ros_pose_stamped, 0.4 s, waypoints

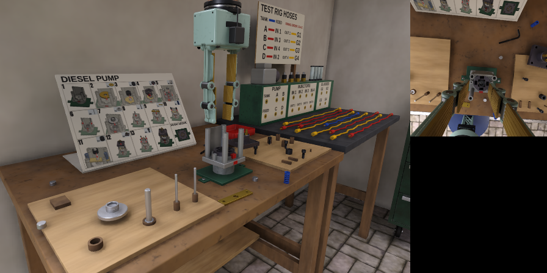R 615 -54 167, 1 0 -100, -4 -100 0, 51. Camera 141 435 283, 71 -65 -26, -68 -74 1
pose: {position: {x: 0.6154, y: -0.0543, z: 0.1667}, orientation: {x: 1.000, y: -0.018, z: 0.005, w: 0.001}}
gripper: {position: 0.0509}

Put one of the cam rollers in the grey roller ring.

pose: {position: {x: 0.6759, y: 0.0410, z: 0.1633}, orientation: {x: 0.971, y: -0.239, z: 0.003, w: 0.000}}
gripper: {position: 0.0286}
